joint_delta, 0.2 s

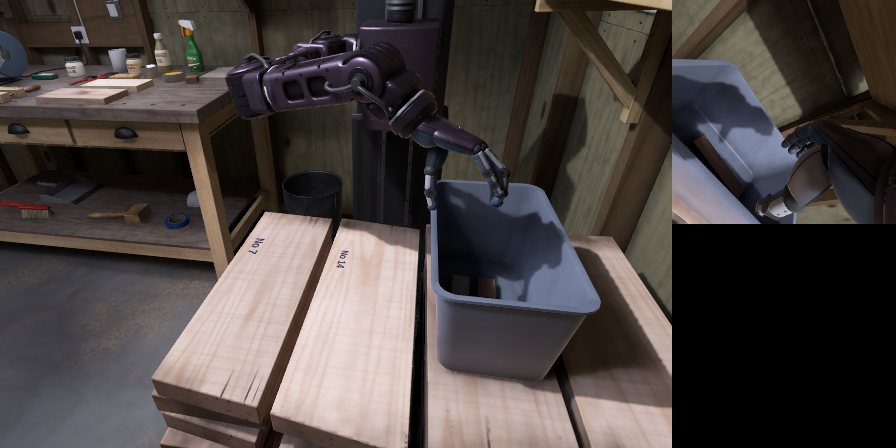R joints 89 17 -77 81 95 -53 -33, 551 119 1002, 30 17 -94, -2 98 17, 66, tips 13 0 104, 18 79 105, 3 79 105, -11 79 102, -23 80 90. Torso joints 586. Camera 1044 52 1262, -83 -18 -53, -19 98 -3

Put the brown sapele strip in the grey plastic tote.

R497552523531523480480499t500500500i500500500m500500500r500500500l500500500
